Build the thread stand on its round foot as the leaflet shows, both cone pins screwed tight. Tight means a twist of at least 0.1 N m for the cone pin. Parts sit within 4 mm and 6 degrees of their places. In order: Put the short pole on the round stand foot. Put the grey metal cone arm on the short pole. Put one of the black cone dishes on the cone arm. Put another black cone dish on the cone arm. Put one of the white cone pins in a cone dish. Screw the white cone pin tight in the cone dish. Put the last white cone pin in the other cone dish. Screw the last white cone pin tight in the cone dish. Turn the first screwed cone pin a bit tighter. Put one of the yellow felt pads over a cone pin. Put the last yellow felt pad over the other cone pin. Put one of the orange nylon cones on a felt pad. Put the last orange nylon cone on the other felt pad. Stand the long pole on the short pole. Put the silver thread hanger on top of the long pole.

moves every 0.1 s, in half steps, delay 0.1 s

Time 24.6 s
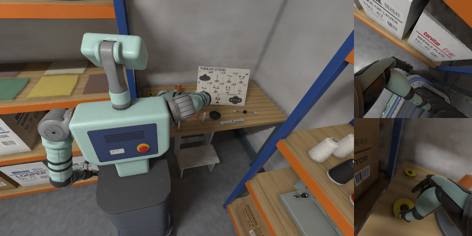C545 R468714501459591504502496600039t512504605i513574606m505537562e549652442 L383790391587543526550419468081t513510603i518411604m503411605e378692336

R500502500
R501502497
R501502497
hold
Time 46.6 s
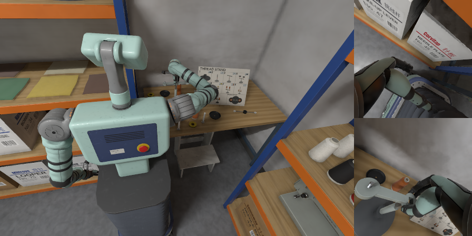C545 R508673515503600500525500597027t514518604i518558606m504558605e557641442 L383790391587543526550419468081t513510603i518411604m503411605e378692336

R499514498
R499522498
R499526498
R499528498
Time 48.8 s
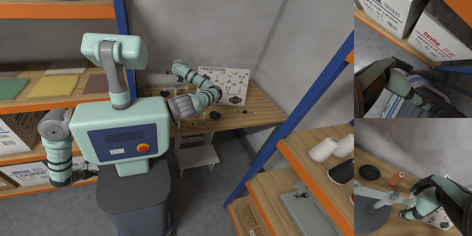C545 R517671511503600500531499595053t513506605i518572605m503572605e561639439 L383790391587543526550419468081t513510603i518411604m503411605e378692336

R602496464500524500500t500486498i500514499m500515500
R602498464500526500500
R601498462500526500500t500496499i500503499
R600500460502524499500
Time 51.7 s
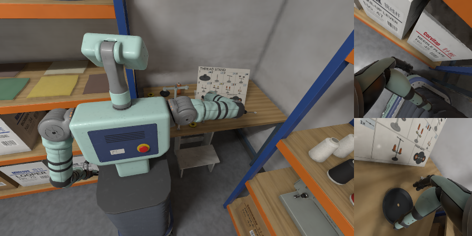C545 R588713485503600501588496548080t513489603i518589604m503589605e583639407 L384790391586543526550419468081t513510603i518411604m503411605e378692336

Rt498488494i500515492m500511494
Rt499484489i500516489m500516490
Rt500486489i500514489m500516489
Rt501491492m500511491
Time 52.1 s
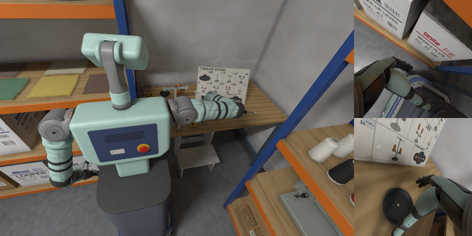C545 R588713485503600501588496548080t511475595i518604596m503602598e583639407 L384790391586543526550419468081t513510603i518411604m503411605e378692336

Rt503495496
Rt502498498
Rt504499499
R499500498t499505504i500492506m500494505
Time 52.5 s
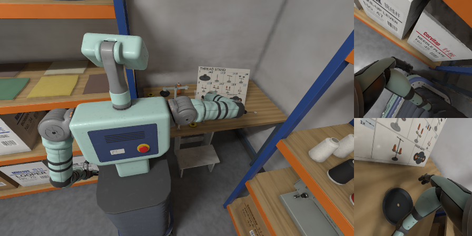C545 R588713485503600501588496548080t514469590i518610590m503610591e583639407 L384790391586543526550419468081t513510603i518411604m503411605e378692336

R499504498t498510508i500488509m500488509
R500506500501498502500t498508507i500498501m500499500
R500508500t499503502i500498501m500500499
R499508498t500498498i500496502m500496503
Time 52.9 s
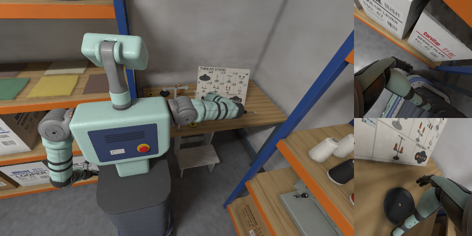C545 R588715485502600502587497549080t513477597i518603596m503604596e583640407 L384790391586543526550419468081t513510603i518411604m503411605e378692336

R499508498t500500499m500496503
R500516500t500502501m500496503
R500528500t500504502i500499501m500497502
R499530498t500504502m500498502
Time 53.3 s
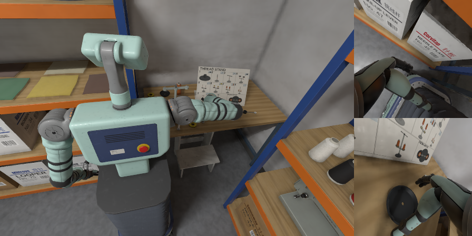C545 R588719486502600502587497549080t513477596i518598599m503600598e582642407 L384790391586543526550419468081t513510603i518411604m503411605e378692336

R499520498t500502501i500499501m500499500
R499508498t500499500i500500501m500500501
R499500498t500500501i500499500m500499500
Rt500505502i500496501m500497501
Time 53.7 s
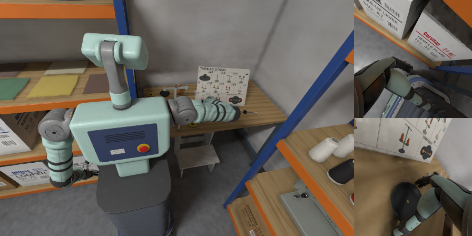C545 R588724486502600502587497549080t513479598i518598599m503599600e580646408 L384790391586543526550419468081t513510603i518411604m503411605e378692336

Rt500501500i500500499m501500500
Rt500504502i500497502m500497503
Ri500499502m500497503
Ri500497502m500495503
Rt500502501i500495503m500494503
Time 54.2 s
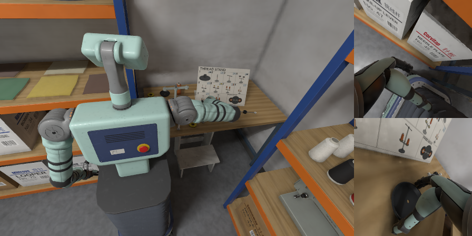C545 R588724486502600502587497549080t513484600i518595601m503595603e580647408 L384790391586543526550419468081t513510603i518411604m503411605e378692336

Rt500503501i500494503m500494502
Rt500502502i500494503m500495502
Rt500503502i500494502m500495501
Rt500504502m500495500
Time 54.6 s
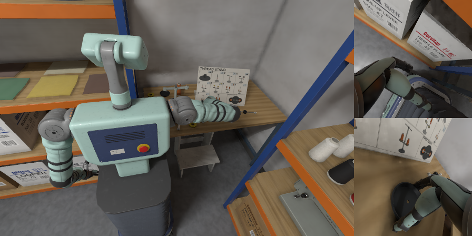C545 R588724486502600502587497549080t513486602i518589604m504588605e580646408 L384790391586543526550419468081t513510603i518411604m503411605e378692336

Ri500498501m500496500
Rt500501500m500496500
Rt500505501i500496501m500499500
Rt500510503i500493502m500498500
Rt500515504i500491502m500497500
Ri500491502m500496500
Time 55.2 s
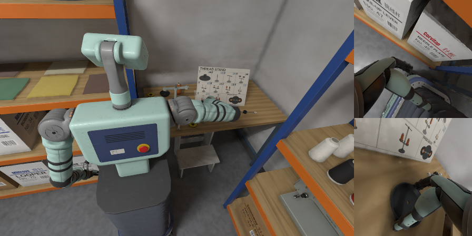C545 R588724486502600502587497549080t513488602i518586605m504585605e580646408 L384790391586543526550419468081t513510603i518411604m503411605e378692336

hold
R499484498
R497460499
R490436502500496500500
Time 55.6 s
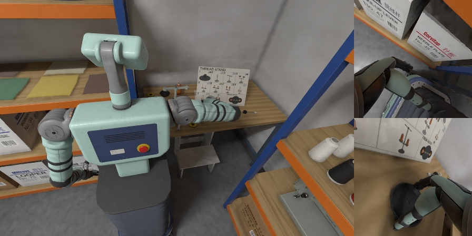C545 R588722485502600502587497549080t513489603i518586605m504585605e581646408 L384790391586543526550419468081t513510603i518411604m503411605e378692336

R481418507500490500500
R471408513500484500500
R463404520500478500500
R458406519498476501500
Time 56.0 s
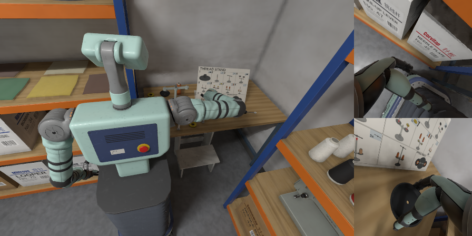C545 R584706488502600502584497555080t513489603i518586605m504585605e584635407 L384790391586543526550419468081t513510603i518411604m503411605e378692336

R458406519498476501500
R457408522500476500500
R456410523500476500500
R450414525500478500500
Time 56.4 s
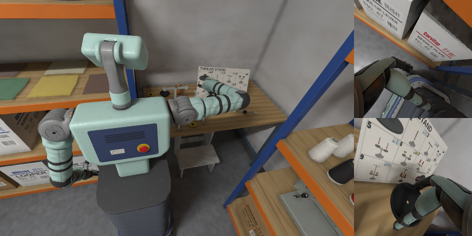C545 R575687493502600502572497569080t513489603i518586605m504585605e585623408 L384790391586543526550419468081t513510603i518411604m503411605e378692336

R443420529500478500500
R433436536499476503500
R422460541499476503500
R415480544500476500500
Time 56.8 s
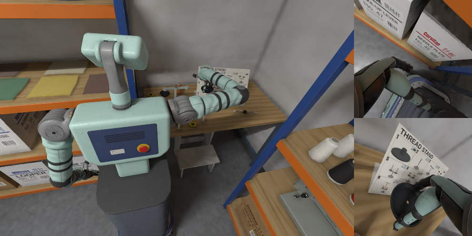C545 R563670500501600502559497581080t513489603i518586605m504585605e583621413 L384790391586543526550419468081t513510603i518411604m503411605e378692336

R411490546502476499500
R411494546503478501500
R415496544501478502500
R424500540501480502500
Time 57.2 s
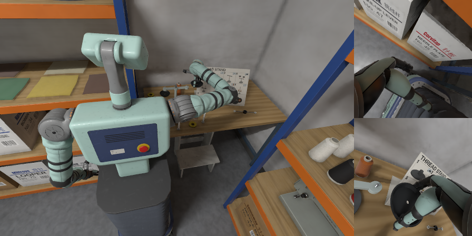C545 R544668511501600502543498590080t513489603i518586605m504585605e575631426 L384790391586543525550419468081t513510603i518411604m503411605e378692336

R436506532503484501500
R458514519
R481524507500496500500
R494522501
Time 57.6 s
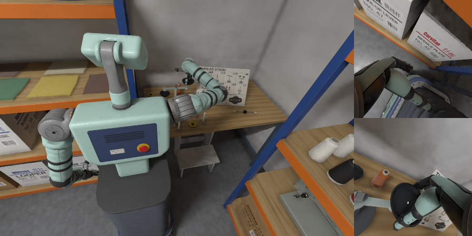C545 R530670518501600502533498594080t513489603i518586605m504585605e566637435 L383790391587543526550419468081t513510603i518411604m503411605e378692336

hold
R501500497
hold
hold
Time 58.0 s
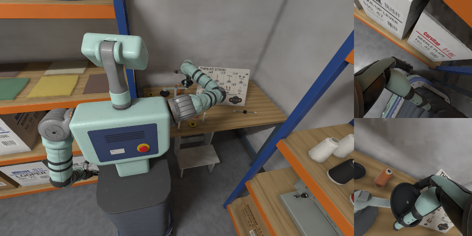C545 R529673519500600502532498595080t513489603i518586605m504585605e565638435 L384790391586543526550419468081t513510603i518411604m503411605e378692336

hold
hold
R501496497
Rt501512503i499491502m500495501
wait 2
R499504498502500504500
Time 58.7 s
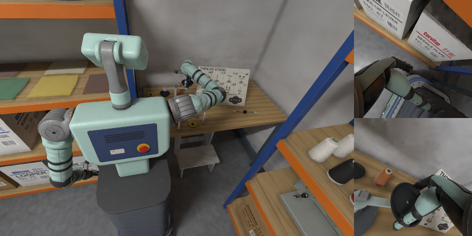C545 R530673519500600502532498595080t513489603i517586605m503584606e566638435 L384790391587543526550419468081t513510603i518411604m503411605e378692336

R500510500503500507500
R500510500503500505500
R499508498
R498506496
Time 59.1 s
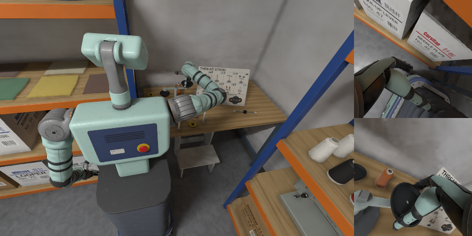C545 R530676519497600503532498595080t513489603i517586605m503584606e566640434 L384790391587543526550419468081t513510603i518411604m503411605e378692336

R498506496
R499508498t499512503m500496500
R499510498
R501512497
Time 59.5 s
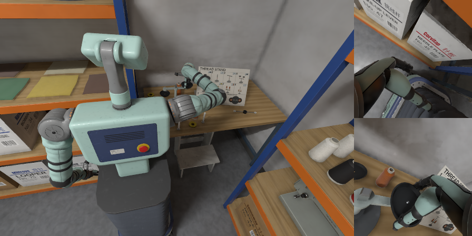C545 R529678519497600503532498595080t513488603i517586605m503584606e566641434 L384790391587543526550419468081t513510603i518411604m503411605e378692336

R501512497
R499506498
hold
hold
